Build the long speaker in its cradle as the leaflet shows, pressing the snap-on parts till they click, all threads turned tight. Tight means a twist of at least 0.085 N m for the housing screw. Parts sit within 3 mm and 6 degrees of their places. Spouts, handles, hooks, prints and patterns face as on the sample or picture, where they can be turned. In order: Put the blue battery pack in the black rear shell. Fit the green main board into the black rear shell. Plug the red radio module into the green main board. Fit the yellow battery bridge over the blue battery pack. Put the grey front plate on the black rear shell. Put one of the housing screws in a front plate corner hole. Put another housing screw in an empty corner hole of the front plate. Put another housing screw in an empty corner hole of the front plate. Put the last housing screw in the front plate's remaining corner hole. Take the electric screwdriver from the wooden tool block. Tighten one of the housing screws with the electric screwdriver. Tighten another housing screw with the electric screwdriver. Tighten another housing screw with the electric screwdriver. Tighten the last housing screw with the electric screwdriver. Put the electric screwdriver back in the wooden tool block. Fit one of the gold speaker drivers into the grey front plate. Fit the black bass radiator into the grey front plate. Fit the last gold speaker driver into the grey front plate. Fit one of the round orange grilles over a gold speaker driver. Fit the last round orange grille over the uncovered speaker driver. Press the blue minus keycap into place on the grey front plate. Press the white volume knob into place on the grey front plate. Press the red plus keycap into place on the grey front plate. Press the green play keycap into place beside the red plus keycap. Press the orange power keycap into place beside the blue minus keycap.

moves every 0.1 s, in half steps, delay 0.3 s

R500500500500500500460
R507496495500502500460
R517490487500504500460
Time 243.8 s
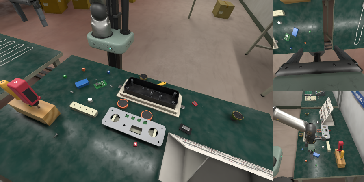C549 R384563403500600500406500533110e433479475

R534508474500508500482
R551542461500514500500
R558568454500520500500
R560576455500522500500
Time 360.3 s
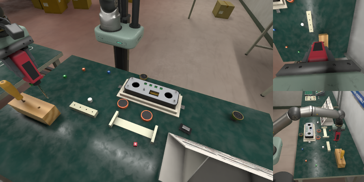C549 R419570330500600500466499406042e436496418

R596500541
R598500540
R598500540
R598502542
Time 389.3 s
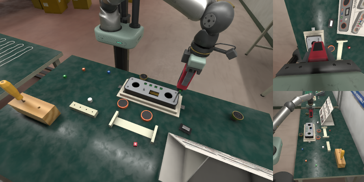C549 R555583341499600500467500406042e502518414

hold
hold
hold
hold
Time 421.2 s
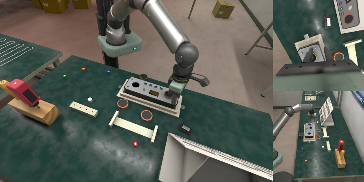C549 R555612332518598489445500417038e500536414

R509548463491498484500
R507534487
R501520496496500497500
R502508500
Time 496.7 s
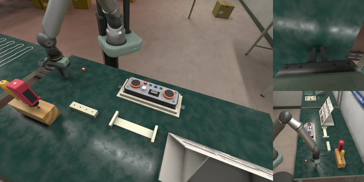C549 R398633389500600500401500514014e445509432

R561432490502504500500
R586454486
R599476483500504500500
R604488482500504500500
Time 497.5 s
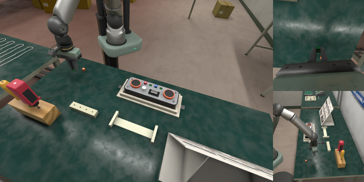C549 R426615384499600500402499518014e463498444

R604496482500504500500
R604494482500506498500
R604494480500506498500
R604496482500506500500
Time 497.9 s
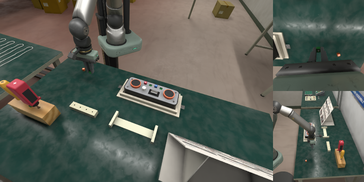C549 R449614380499600500403499522014e472497447

R605496482500506500500
R605496482
R604496482500504500500
R604494482498506500500
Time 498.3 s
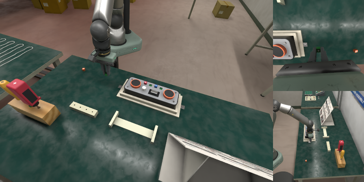C549 R472613377499600500404499527014e481498447

R604496482
R604496482500504498500
R604496482500506498500
R604498482
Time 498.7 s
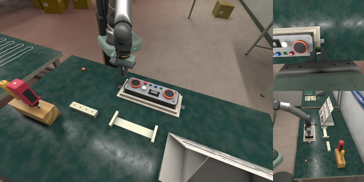C549 R495612373499600500405499531014e490501446

R595506484500502500500
R578518487500502500500
R553524490
R524524494498502500500
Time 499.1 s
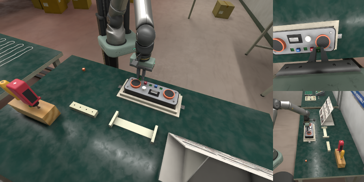C549 R518611369500600500406500533014e499506443

R504516499
R498508500
hold
hold
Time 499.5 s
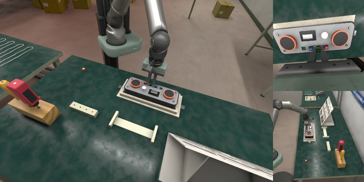C549 R527616368500600500406500535014e504510441

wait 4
R500502502
R500506502
R502508502
R502508502
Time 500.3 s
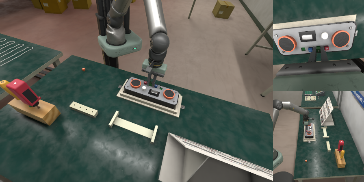C549 R527617368500600500406500535014e504510441

R500510502
R500512500
R500512500
R500514500
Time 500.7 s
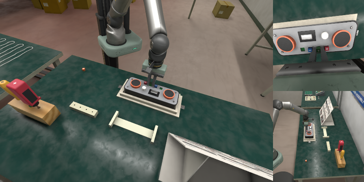C549 R527618368500600500406500535014e504510441

R500516500
R500520500
hold
hold
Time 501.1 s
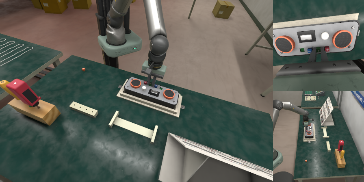C549 R527619368500600499406500535014e504511440

R500512500
R500504500
R500502500
R500498500
hold
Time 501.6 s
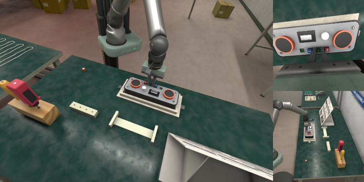C549 R527620368500600500406500535014e504511440

hold
R500498500500500500510
R500498500500500500509
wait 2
R498488502
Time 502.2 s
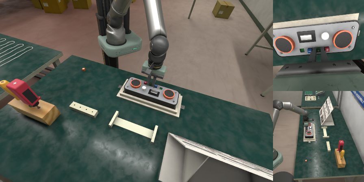C549 R527619368500600500406500535024e504511440

R493466503500498500500
R471454511
R436462524500496500500
R410476533500494500500
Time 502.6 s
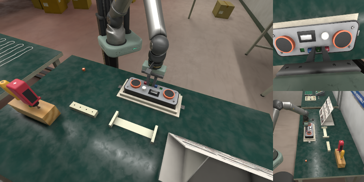C549 R526616368500600500406500534023e503509442

R400490539502492500500
R399500539502492500500
R397504539500492500500
R397504539500490500500
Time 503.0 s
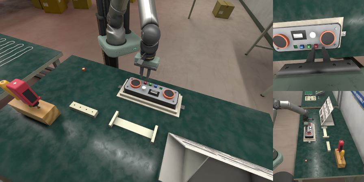C549 R512610374500600500405500531023e493501448

R399502539500490500500
R399502539500492500500
R399502539500492502500
R399504539502490502500
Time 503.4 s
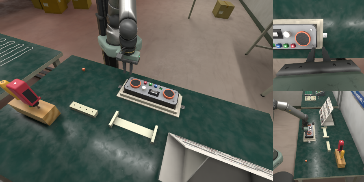C549 R489611382501600500403501524023e482495454

R399504539502490500500
R397504539500492500500
R399502539500492500500
R399502539502492502500
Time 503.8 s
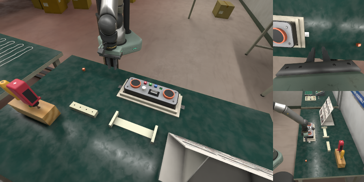C549 R467611390500600500401500517023e473492458

R399504539502492502500
R399510539500492500500
R401518537500492500500
R416534532500492502500
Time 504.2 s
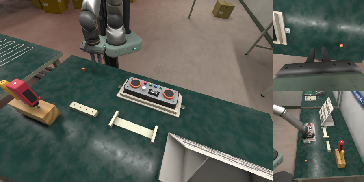C549 R444612399500600500401500511023e466491461

R440556523500494502500
R465558513500496500500
R487540506
R498518502
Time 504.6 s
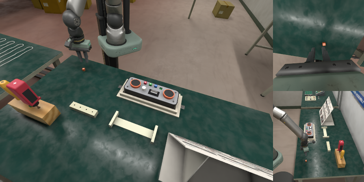C549 R424618406500600500400500505023e460494455

hold
hold
hold
hold
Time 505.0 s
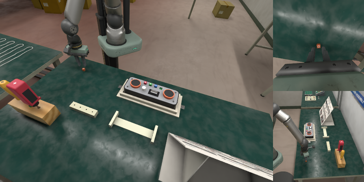C549 R421625407500600500400500504023e458496450

hold
R500514498500504500510
R500528498500506500500
R500530500
R498524500500502500500
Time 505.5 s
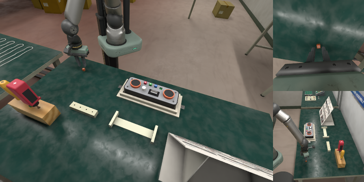C549 R421626407500600500400500504024e458496449

R498520500e502512480
R500516500e503508484
Re499504494
R500502500
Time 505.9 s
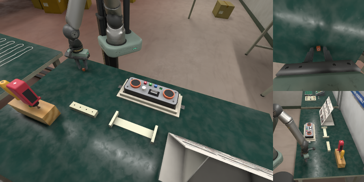C549 R421632407500600500400500507033e457499444

hold
hold
R500500500500500500467
hold
hold
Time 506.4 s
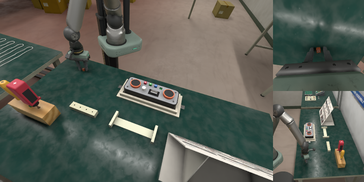C549 R421633407500600500400500507033e457499443

hold
R500496500
R500478500
R504454499500502500500
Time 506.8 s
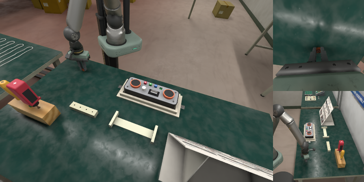C549 R421633407500600500400500507014e457499443

R524434491500504500500
R546428483500504500500
R569442473500504500500
R584464468502506500500
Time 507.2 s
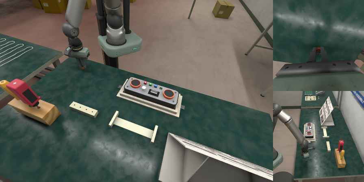C549 R423624406500600500400500508014e460496450

R595484464502506500500
R597492462500506500500
R597496462498506500500
R597496462498508498500
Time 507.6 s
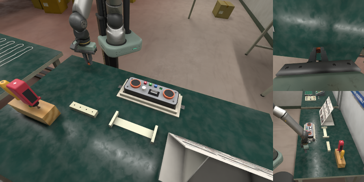C549 R441615400500600500401499512014e468492458

R599496463500508498500
R597496462500506500500
R597496462500506500500
R597494462500506500500
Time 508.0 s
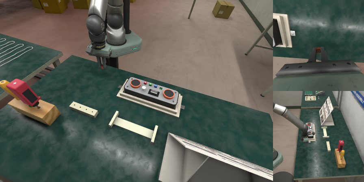C549 R463614392500600500402500518014e475493456

R597496462500506500500
R597496464498508498500
R597496462498508498500
R597494462500506500500
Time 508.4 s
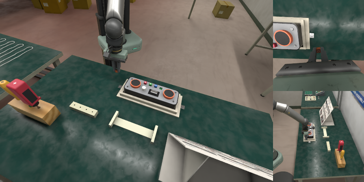C549 R484613384499600500403499522014e484496453

R597496462500506500500
R595496462500506500500
R595494462500506500500
R597496462498506498500
